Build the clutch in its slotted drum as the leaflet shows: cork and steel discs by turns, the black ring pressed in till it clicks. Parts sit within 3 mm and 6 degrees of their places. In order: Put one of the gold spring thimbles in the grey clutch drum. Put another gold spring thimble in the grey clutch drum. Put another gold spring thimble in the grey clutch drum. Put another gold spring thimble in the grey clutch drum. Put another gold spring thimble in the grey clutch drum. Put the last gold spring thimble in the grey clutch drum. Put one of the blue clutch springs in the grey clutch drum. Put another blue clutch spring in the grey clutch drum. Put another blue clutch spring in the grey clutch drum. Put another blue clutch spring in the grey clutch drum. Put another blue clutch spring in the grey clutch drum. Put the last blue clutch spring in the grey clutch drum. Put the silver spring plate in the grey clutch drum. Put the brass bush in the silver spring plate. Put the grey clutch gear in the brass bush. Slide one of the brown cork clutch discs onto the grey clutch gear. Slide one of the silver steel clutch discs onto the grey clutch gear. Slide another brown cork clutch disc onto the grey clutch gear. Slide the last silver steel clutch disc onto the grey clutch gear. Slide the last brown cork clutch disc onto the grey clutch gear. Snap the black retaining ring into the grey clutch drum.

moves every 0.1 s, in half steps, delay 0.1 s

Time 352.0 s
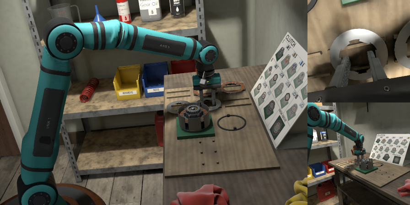C529 R532693586500600500400500502036

hold
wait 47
R498496498
R498480498500502498500
R498458496500504498500
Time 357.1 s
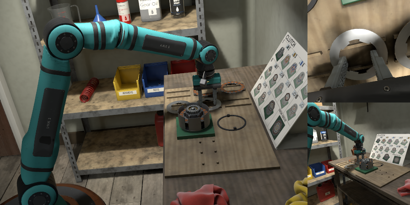C529 R532693586500600500400500502046

R492430484500510498500
R485412468500518500500
R474406441500530500500
R463410418500538500500
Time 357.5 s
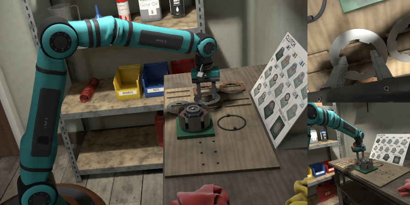C529 R530681582500600500401500511046

R454426396500544500500
R448442385500546500500
R447460379500544500500
R446474381500540500500
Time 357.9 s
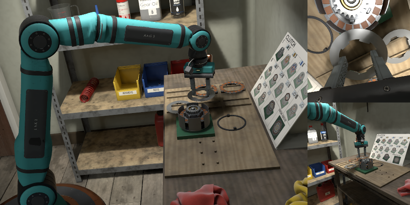C529 R522670564500600500407500536046

R451488395498532501500
R460498413498524501500
R473502442498514501500
R482502464
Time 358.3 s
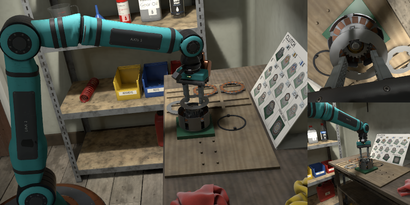C529 R515670548500600500414500550046

hold
R496500493
hold
R499498498500502500500
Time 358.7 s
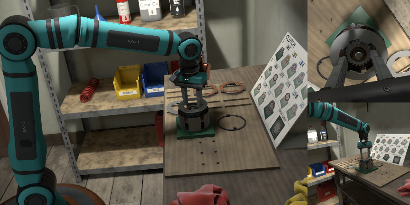C529 R514670546500600500414500551046

hold
hold
R498496501
R498502501
R498510501
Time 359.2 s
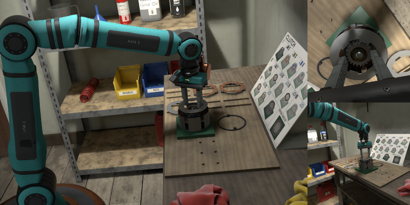C529 R515670546500600500415500552046

R499516498
R499516498
hold
hold
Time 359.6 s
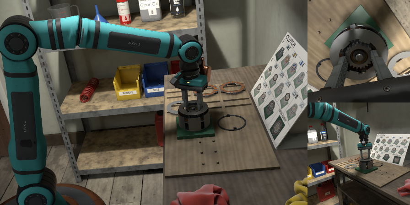C529 R515673546500600500415500552046

hold
R498498501
hold
hold
R497498499500500500495
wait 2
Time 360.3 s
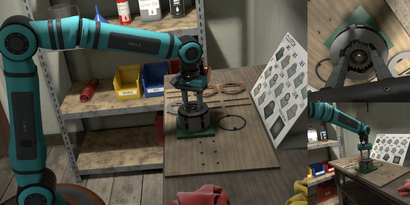C529 R515673546500600500415500552041

hold
R501494502
R507486512500498500500
R518478526500496500500
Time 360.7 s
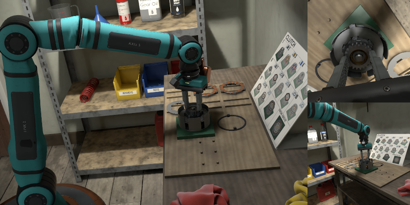C529 R515673546500600500415500552041

R536486555500490500500
R555504581500486500500
R570522605500480500500
R579534619500476500505
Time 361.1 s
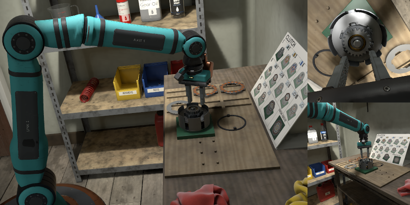C529 R521672555500600500412500547041

R581538623502472499500
R582540625502470499500
R584540623502468499500
R584540625502466499500
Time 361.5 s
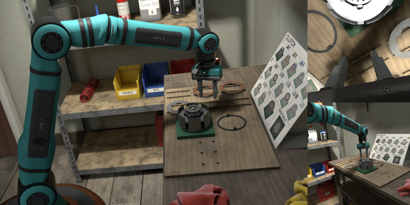C529 R535678576499600500405500532046

R585538624501466497500
R584536625501468498500
R583532624500472498500
R582528621500476500500
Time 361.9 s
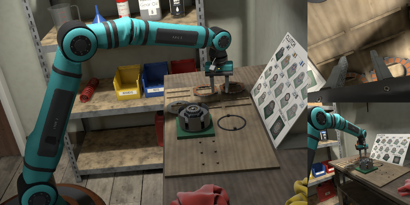C529 R549685597500600500401500514046

R571520606502480500500
R557512584502486500500
R537504554
R521500531502496498500
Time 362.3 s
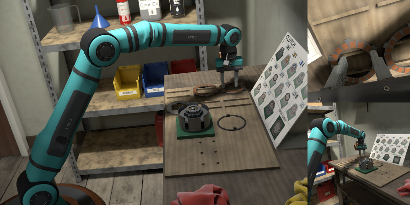C529 R560689613500600499400500503046

R510498514
hold
R500496500500500500500
hold
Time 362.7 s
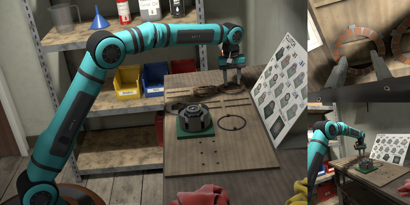C529 R563689617500600500400500501046

hold
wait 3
R500496496
hold
hold
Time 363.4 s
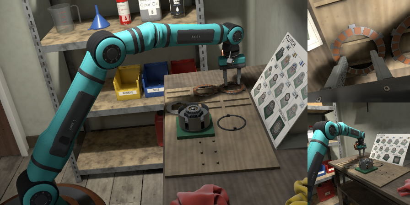C529 R563689617500600500400500501046

R498496496
hold
hold
R498498498
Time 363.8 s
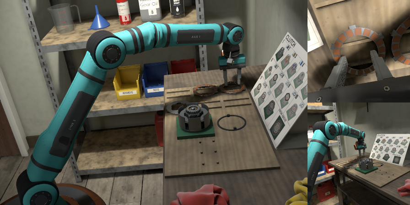C529 R563689617500600500400500501046

R498508498502500502500
R498520498
R498524498
R498522498
R498512498
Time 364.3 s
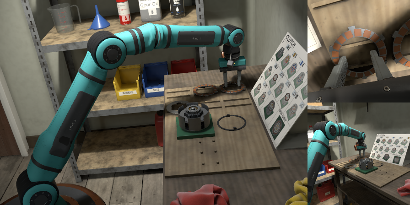C529 R563692617499600501400499502046

hold
hold
R498498498502500500516
hold
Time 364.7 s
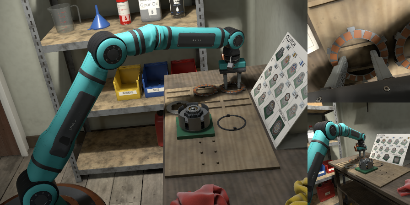C529 R563694617499600501400499501046

hold
hold
R498494496
R494482488498500498500
R486468476498502498500
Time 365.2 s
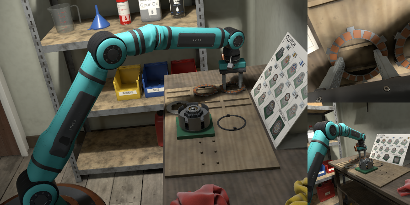C529 R563694617499600501400499501058

R465454451498508498500
R447448423500514498500
R429446398500520500500
R420444384500524500500
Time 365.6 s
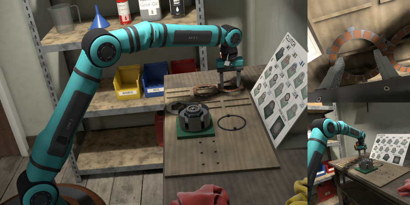C529 R557687608500600500400500506058

R416446376500528500500
R413446375500530500500
R413448372500532500500
R413452373498532500500
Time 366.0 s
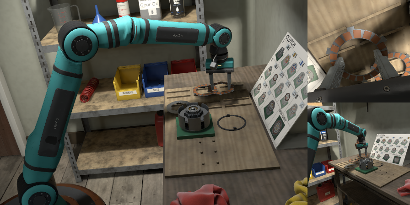C529 R544679588500600501402500522058

R412456372498532500500
R411460372498530501500
R412466370500530500500
R412472374500526500500
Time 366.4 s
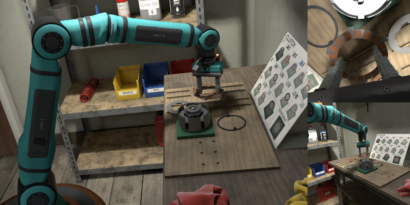C529 R529672567501600500408500539058

R423484388500522500500
R436492409498514501500
R458498439498510501500
R474500462
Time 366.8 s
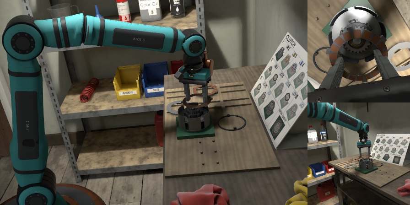C529 R517670549501600500414500550058

hold
hold
hold
hold
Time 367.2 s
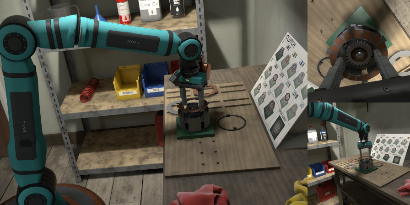C529 R515670546500600500414500552058

hold
hold
R498496501
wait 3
R497508499501500502500
R497518499
R497526499
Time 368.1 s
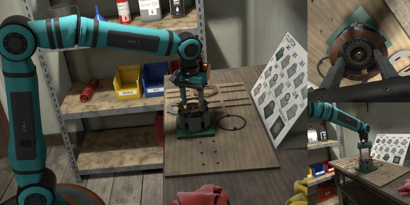C529 R514671546500600500414500552058

R500524500
R498518501
R497514499
R497508499
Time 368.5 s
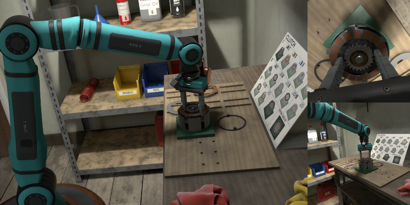C529 R515675546499600500414499552058

hold
hold
hold
R498498501502500499497
hold
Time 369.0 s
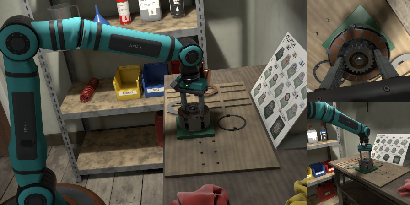C529 R514676546499600500414499552058

hold
hold
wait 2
R499498498500500500505
hold
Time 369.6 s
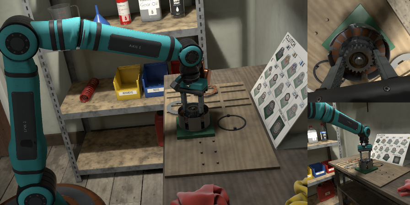C529 R514676546500600501414499552056

R497494499
R497480502
R495466510497498499500
R487464536497490499500
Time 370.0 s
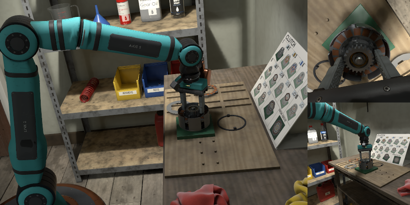C529 R514675546500600501414499552061

R477472570497482499500
R466488601500470500500
R461502617500462500474
R459518620502456499500
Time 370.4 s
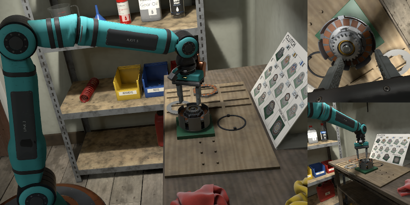C529 R511671558500600499409500542061

R460530621502454499500
R461548615503454501500
R464564603501458502500
R473572577500466502500
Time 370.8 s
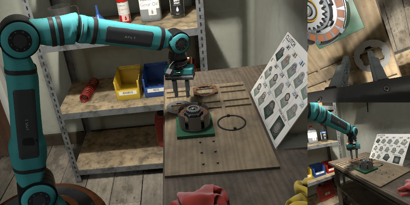C529 R504676577500600499401500516035

R480570549502476500500
R490552523502486500500
R494534508502492500500
hold
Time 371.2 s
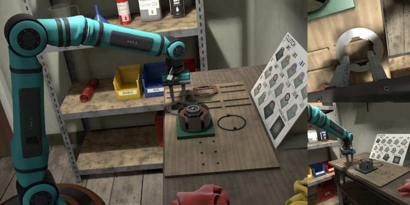C529 R501687586500600499400500503035

R500504498
hold
hold
hold
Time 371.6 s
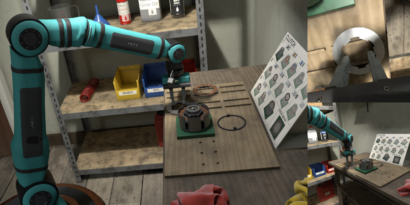C529 R501689586500600500400500501035

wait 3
R498508498
R498520498
R498524498
R500522498
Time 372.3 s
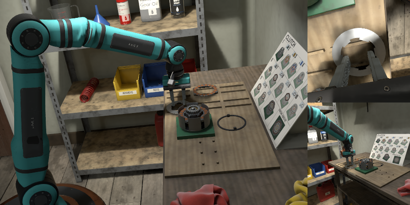C529 R501692586500600500400500502035

hold
R500504500
R498500500
R498498500500500500515
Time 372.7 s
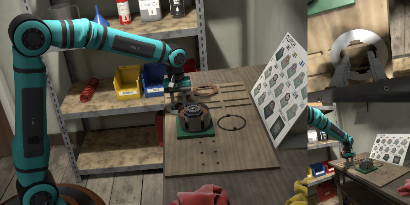C529 R502693586500600500400500502035

hold
hold
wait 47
R500494498
R500478498
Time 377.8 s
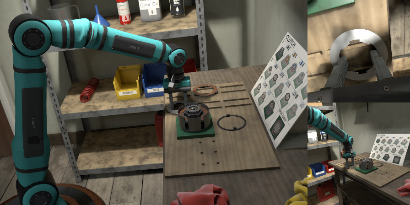C529 R502693586500600500400500502046

R500458496
R500428490500506500500
R504408478500514500500
R513404450500526500500
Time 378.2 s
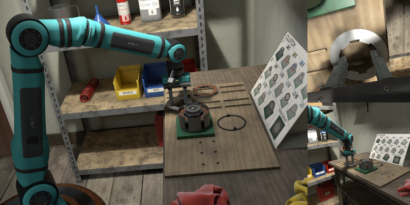C529 R502684585500600500400500504046

R525412421500536500500
R534432395500544500500
R538450380500548500500
R539470372500548500500
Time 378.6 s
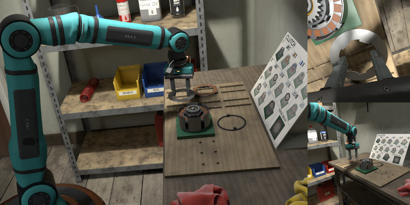C529 R506673573500600500403500523046

R539482371499546498500
R534490386499536498500
R527496407499526498500
R518498437497516499500
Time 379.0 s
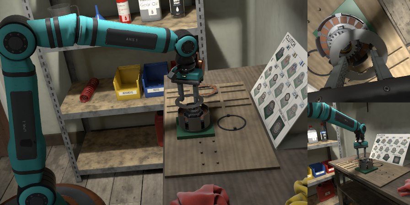C529 R513670551500600501412499548046

R511498462
R505498481
R500498493500500500500
R499498498
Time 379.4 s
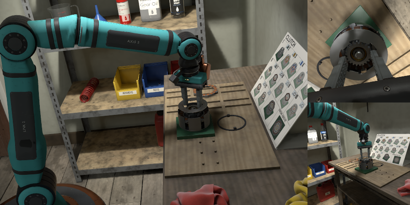C529 R514670546500600500414500551046

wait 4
R498496501
hold
hold
R498498501
R498500501
R497510499
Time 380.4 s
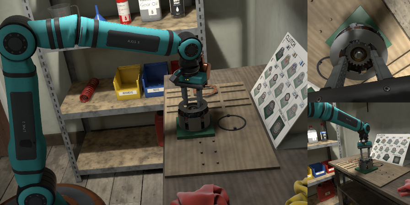C529 R515670546500600500414500551046

R497516499
R497516499
R499510498
hold
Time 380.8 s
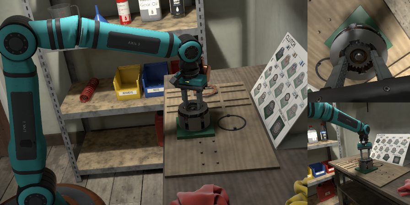C529 R514673546500600500414500551046

R499500498
hold
R498498501
hold
R498498501500500500495
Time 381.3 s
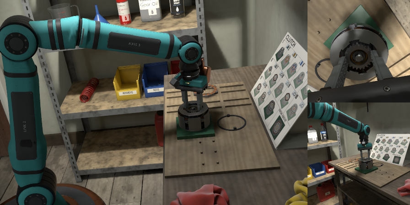C529 R514673546500600500414500551046

hold
hold
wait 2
R500488507
R503478521500498500500
